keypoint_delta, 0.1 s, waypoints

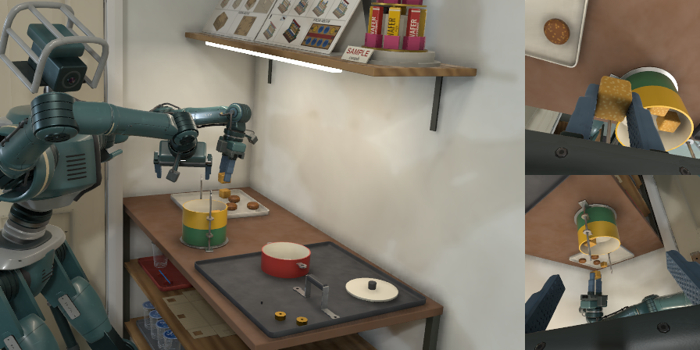R -178 435 1622, -6 70 71, -100 0 -8, 110. L -92 553 2052, -18 98 -9, 47 1 -88, 30. Base. Camera 725, 1 26 97, 100 -5 0

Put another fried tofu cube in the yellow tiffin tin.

R500500500 L464455421498499500503500493 B500500500
